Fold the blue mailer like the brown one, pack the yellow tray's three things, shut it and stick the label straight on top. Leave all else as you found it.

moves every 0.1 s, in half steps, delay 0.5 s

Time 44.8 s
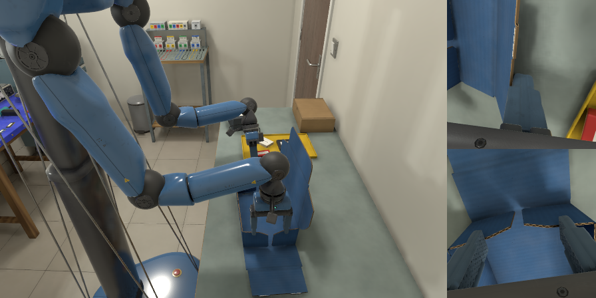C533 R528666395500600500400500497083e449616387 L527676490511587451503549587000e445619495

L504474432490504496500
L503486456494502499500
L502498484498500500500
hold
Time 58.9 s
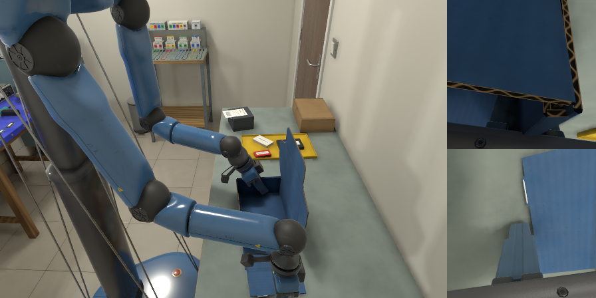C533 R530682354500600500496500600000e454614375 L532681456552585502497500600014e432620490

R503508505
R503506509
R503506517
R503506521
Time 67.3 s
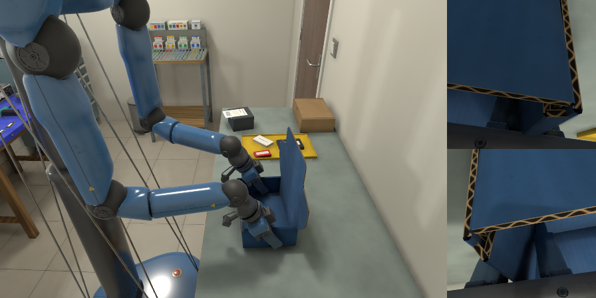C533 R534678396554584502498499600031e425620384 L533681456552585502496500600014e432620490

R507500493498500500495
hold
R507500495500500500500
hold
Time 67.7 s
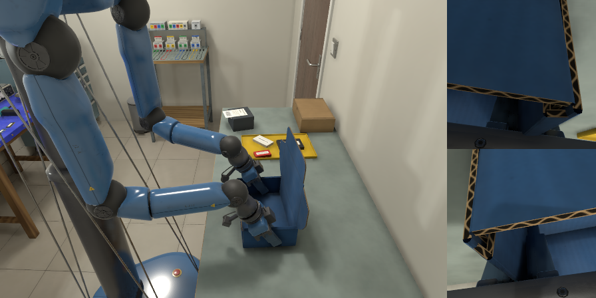C533 R534678396554584502498499600016e425620384 L533681456552585501497500600014e432620490

hold
hold
R505506495
R505514495
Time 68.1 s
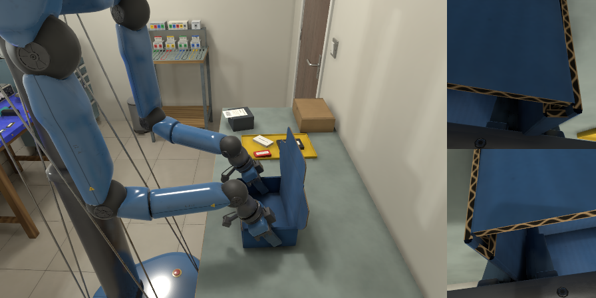C533 R534678396554584501498500600015e425620384 L533681456552585502497500600014e432620490

R505522495
R505530495
R505538497
R505544497
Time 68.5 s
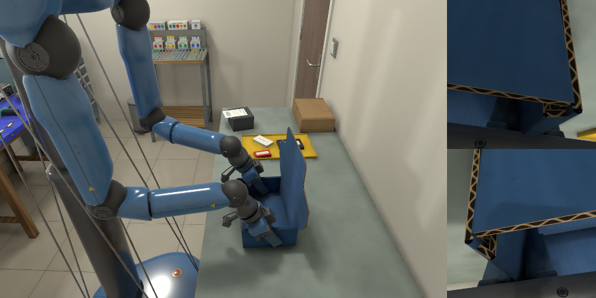C533 R534678396554584501498500600015e424620384 L533681456552585502497500600014e432620490

R505544497
hold
hold
R505526497500500498520 L504516503501500494540
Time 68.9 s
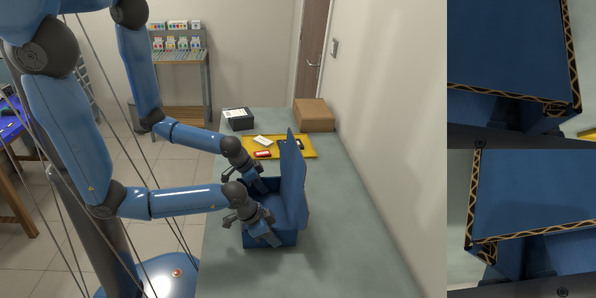C533 R534679396555584501498500600014e425620384 L533681456552585502497500600014e432620490

R504516499 L502510502501500494540
R504508499 L502504500501500494540
R504496499 L500492500501500496540
R502478500500500500500 L492456501501500504540
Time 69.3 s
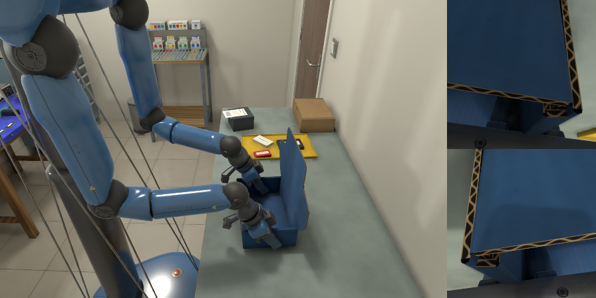C533 R534681396553585501498500600014e426620384 L533681456552585502496500600014e432620490

R496462499501500506500 L486420502502500514540
R492454501501500508500 L485404508499500520540
R490456500500500510500 L489410521499500522530
R490456500500498510500 L507440550500500516500
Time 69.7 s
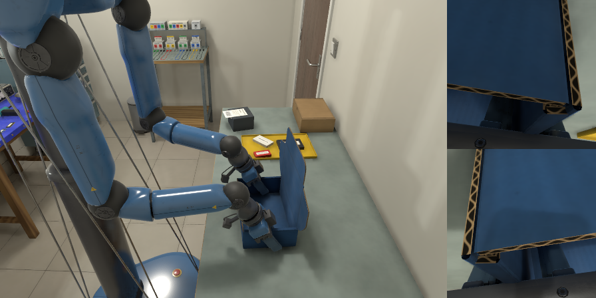C533 R534680396552585501498500600034e425621384 L533680456553585502497500600028e431621491

R492456499500498510500 L525472577501500508500
R490456496500500512500 L532492592
R489458494504500513500 L533500598500498502500
R485464490511498510500 L533504598
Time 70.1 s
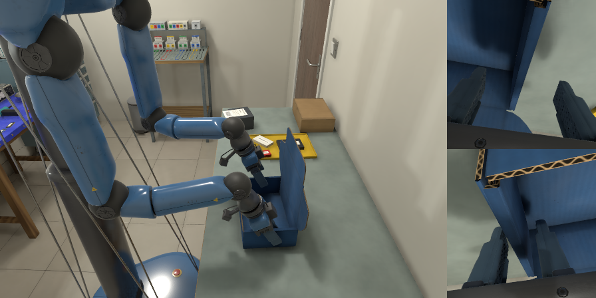C533 R533672396548588501498500600034e425620384 L530664457542591502497500600085e432621490

R483472481517498509500 L534504596
R480482473521498509500 L534502596502498500500
R480488471525498508500 L536502597502498502500
R481490469525498506500 L536502597
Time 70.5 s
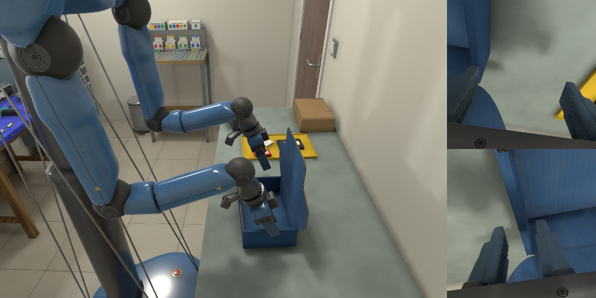C533 R531662395541591502498499600034e428620384 L535658474537593501497500600094e436620490

R481492469525496506500 L533504598
R480492471527496506500 L533504598502498500500
R480492471528498504500 L536502597
R481492469526498504500 L536502597500498502500
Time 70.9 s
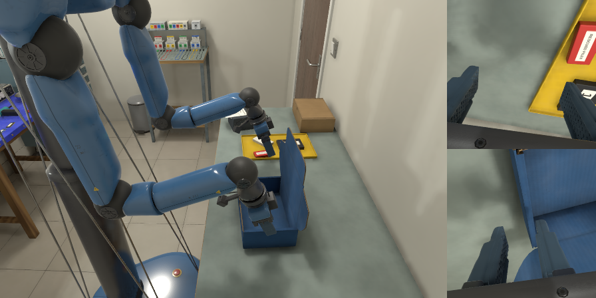C533 R527657390534593515496485599034e429620384 L542659496536593502496500600094e442620491

R480492471523498506500 L531502590500498502500
R489494482516498504500 L518500555
hold
L500500500
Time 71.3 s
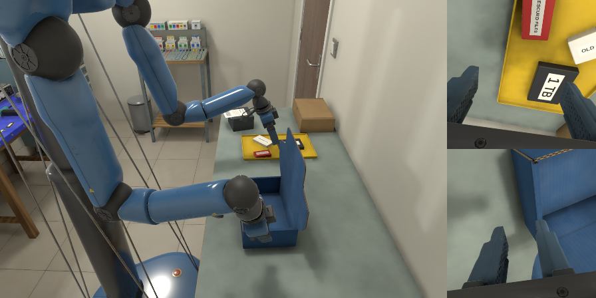C533 R523654384529589535495465593034e429620382 L550659517535594502495500600094e451618496

R498500500
hold
hold
R498500500 L500500500
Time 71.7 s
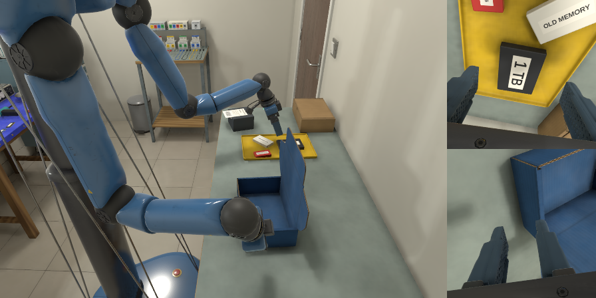C533 R520653379526584548495451587034e431620380 L555660533534594502494500600094e461614503

R496500501
hold
R498500500
hold
hold
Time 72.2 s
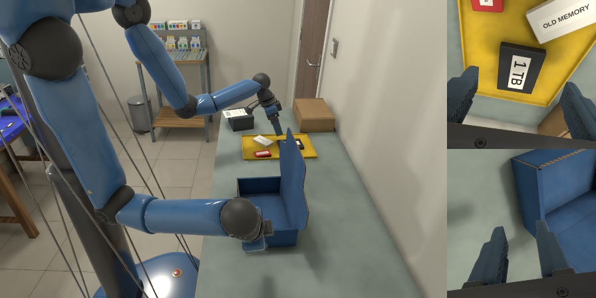C533 R519653379526584548495451587034e431620379 L555660532534594502494500600094e461614503

L526524500
L552548502
L560556503
L556556503
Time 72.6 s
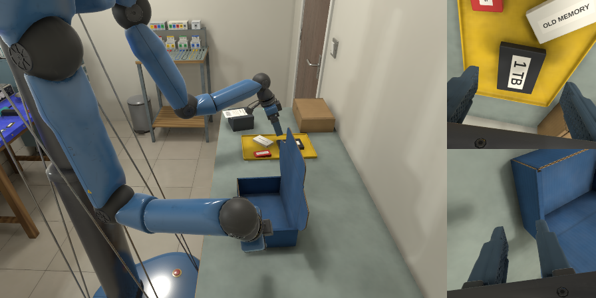C533 R519653379526584548495452587034e431620380 L555660532534594502494500600094e461614503

L544550501
L530544501
L518540501
L514536500
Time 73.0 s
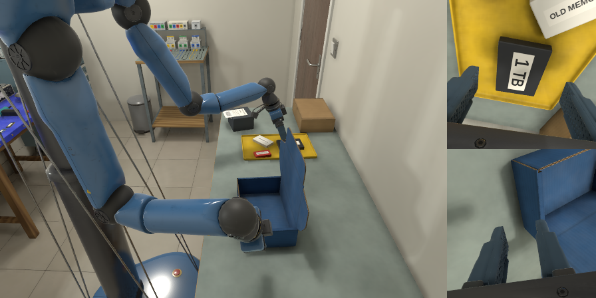C533 R519653379526584548495452587034e431620380 L562667533534594502494500600094e466612504

L508522499
hold
L500500500
hold
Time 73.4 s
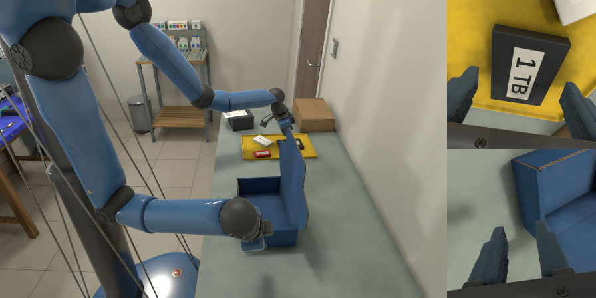C533 R519653379526584548495452587034e431620380 L571678533534594502494500600094e476607507

L498498500500500500496
hold
L500500500
L500500500500500500496
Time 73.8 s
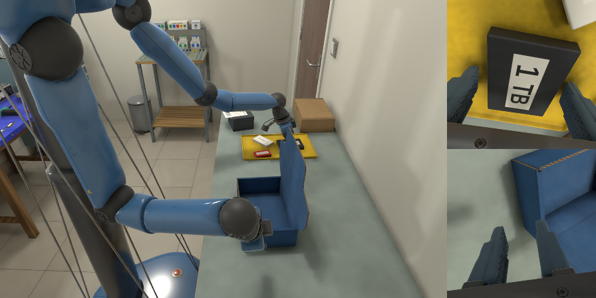C533 R519653379526584548495452587034e431620380 L572682533534594502494500600094e480604507

L500500500
L500500500500500500496
hold
L500500500500500500496
hold
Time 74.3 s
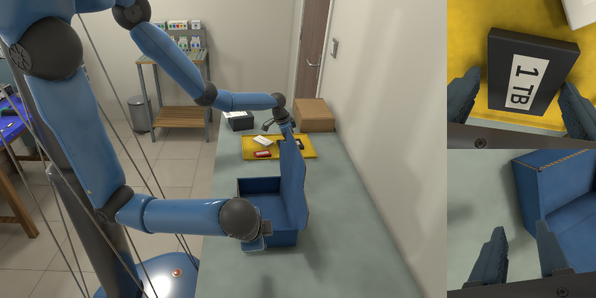C533 R519653379526584548495452587034e431620380 L572682533534594502494500600090e479604507

L500498500500500500496
hold
L500498500500500500496
hold
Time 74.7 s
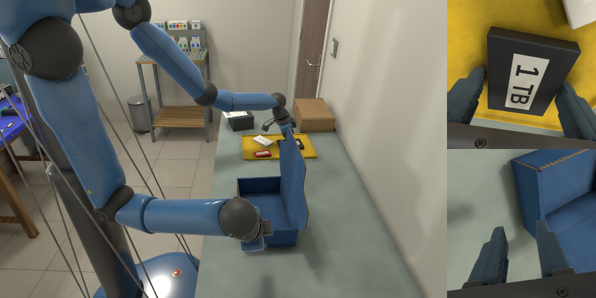C533 R519653379526584548495452587034e431620380 L572682533534594502494500600082e480604507

hold
hold
hold
L500456500
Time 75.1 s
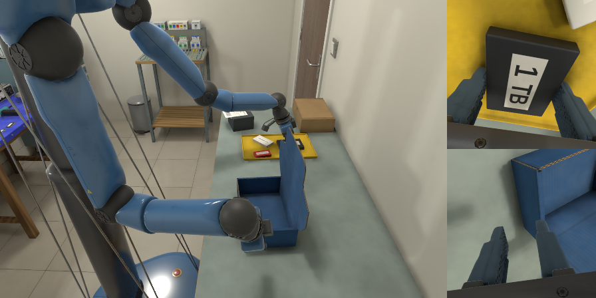C533 R519653379526584548495452587034e431620380 L572682533534594502494500600075e480604508

L496414497
L487398490
L475406478
L457428463
L439452448
L429476438500502500500
L423490434
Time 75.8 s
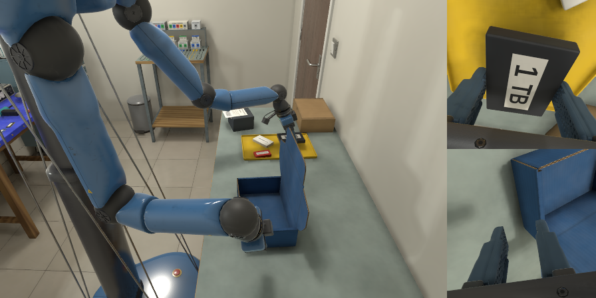C533 R519653379526584548495452587034e431620380 L572670533534594502494500600075e477606507

L421498433
L422500431
L426500428500502500500
L433500425
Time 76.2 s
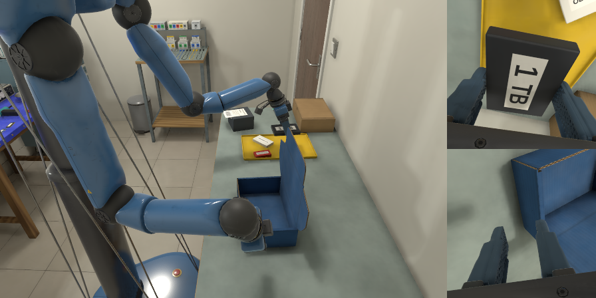C533 R519653379526584548495452587034e431620380 L562656524534594502494500600075e468612502

L440500418
L446500415
L455500410
L464502405
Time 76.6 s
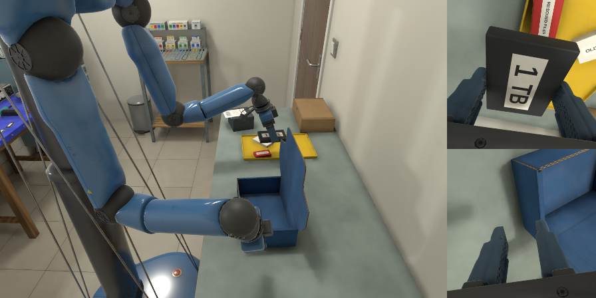C533 R519653379526584548495452587034e431620380 L545656509534594502495499600075e450618495

L473502403498502502500
L481500402
L489500399500502500500
L495500398
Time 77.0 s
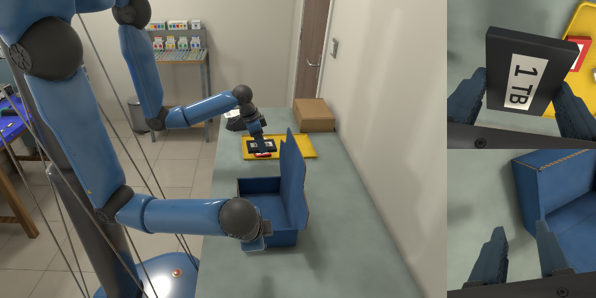C533 R519653379526584548495452587034e431620380 L532656491534594502496499600075e436620491

L500500397
L502500397
L501500399
L500500407498502500500
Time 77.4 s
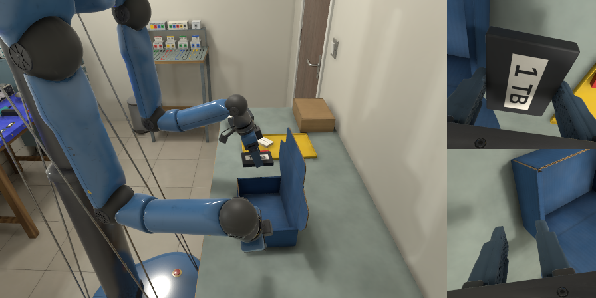C533 R519653379526584548495452587034e431620380 L527656469534594502496499600075e433620490

L499500443
L499498482
L500498500
hold
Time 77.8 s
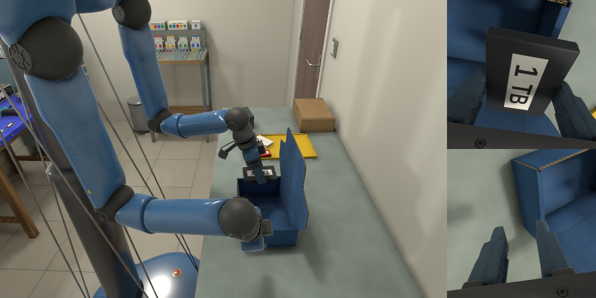C533 R519653379526584548495452587034e431620380 L527657446534594502497499600075e439620486

hold
hold
L500540500
L500580500
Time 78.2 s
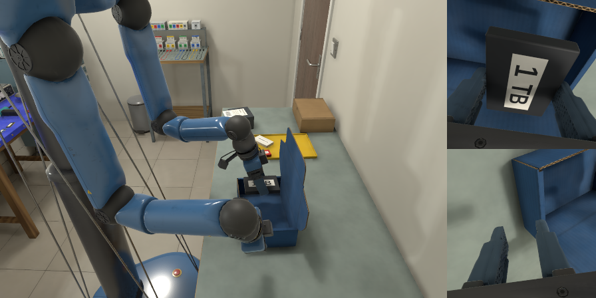C533 R519653379526584548495451587034e431620380 L527657436534594501497499600075e444619481

L498592502
L498586502
L498568502
L498544502
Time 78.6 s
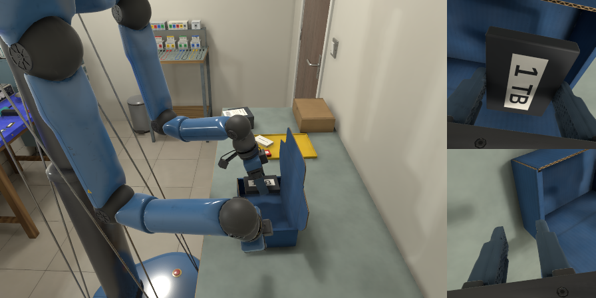C533 R519653379526584548495452587034e431620380 L528658436534594501497500600075e444619481

L498520502
hold
hold
hold
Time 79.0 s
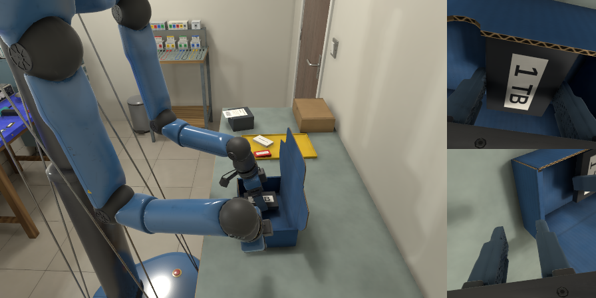C533 R519653379526584548495452587034e431620380 L527678436534594502497499600075e443619482

L500500500500500500511
L500500498
hold
hold
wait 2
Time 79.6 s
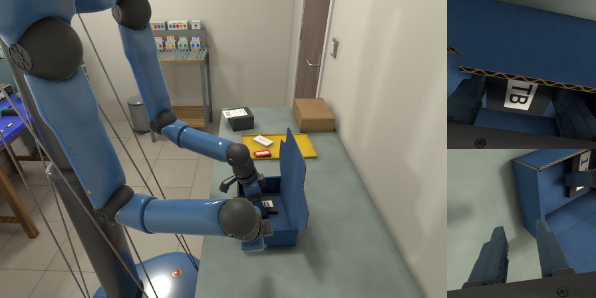C533 R519653379526584548495452587034e431620380 L527682437534594501497500600075e442619482

hold
hold
L500474500
L500432500
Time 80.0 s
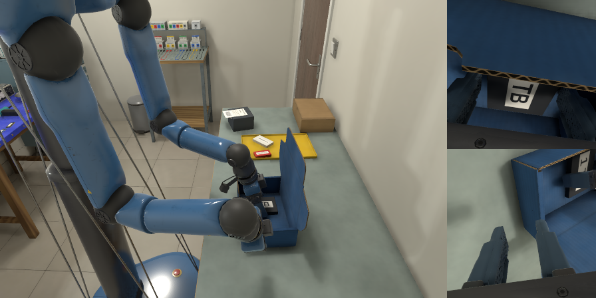C533 R519653379526584548495452587034e431620380 L527682436534594501497500600086e443619482

L499404504
L500400512500502502500
L502418537502508502500
L505450570502514502500
L506478592501520504500
L506492602503522505500
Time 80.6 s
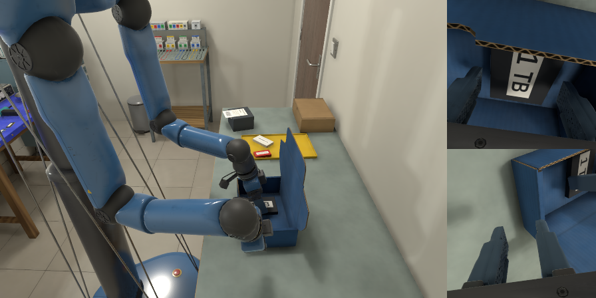C533 R519653379526584548495452587034e431620380 L527675436534594501498500600086e442619482

L506498604503522505500
L506500602503522505500
L506500602503522505500
L506502602503522505500
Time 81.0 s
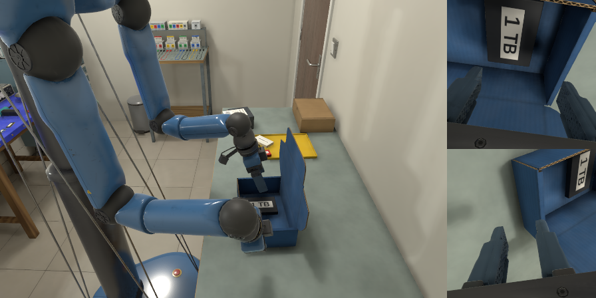C533 R519653379526584548495451587034e431620380 L528658444533594499503499600086e441620485

L506502604503522505500
L506500604504522503500
L506500602504522503500
L506500602503522505500
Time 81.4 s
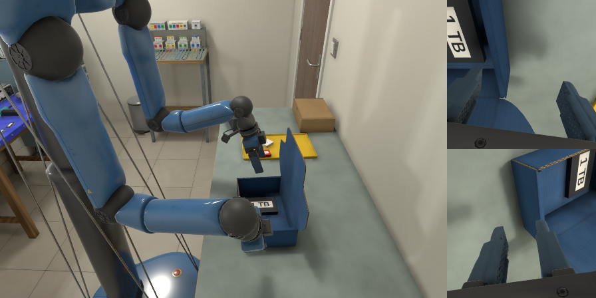C533 R519653379526584548495452587034e431620380 L529657467529596495521499598086e437620489

L506500604503522505500
L506500604503522505500
L506500602503522505500
L506500602503522505500
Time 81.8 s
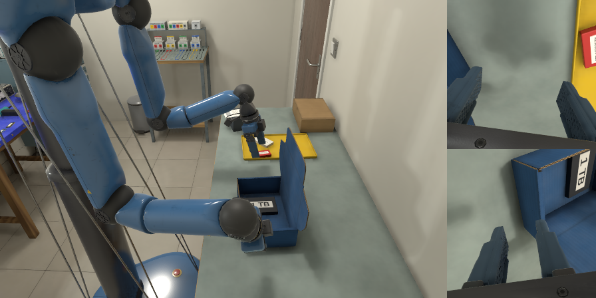C533 R519653379526584548495451587034e431620380 L530657490525596492537498593086e438620491

L504500604503522505500
L506500604503522505500
L506500604503522505500
L506500602503522505500
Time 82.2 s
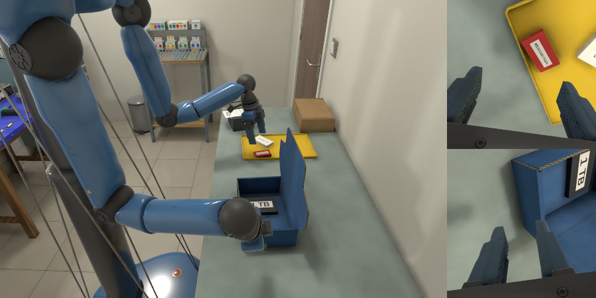C533 R519653379526584548495452587034e431620380 L531657513521597489553498585086e445619496

L504498580504518503500
L500498536
L499498506
hold
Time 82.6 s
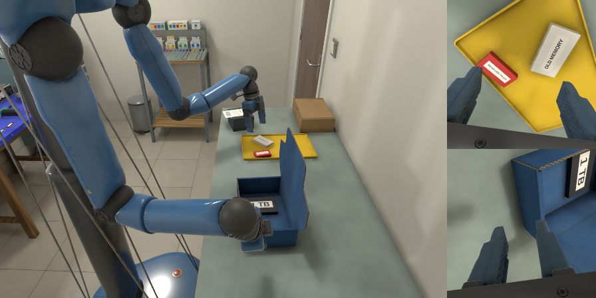C533 R519653379526584548495452587034e431620380 L532657536515598487566499575086e455616505

hold
hold
L515530484500500500482
L529558468
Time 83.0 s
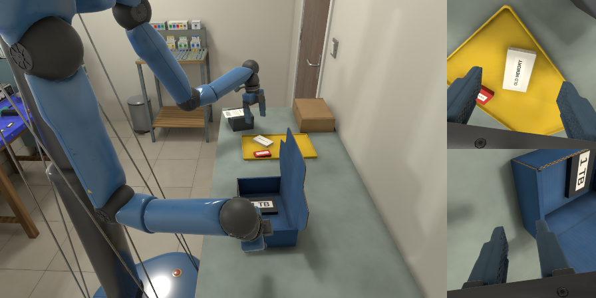C533 R519653379526584548495452587034e431620380 L533657552512598487575500566086e462612514

L532568460
L530566464
L520558473500500500500
L513548484
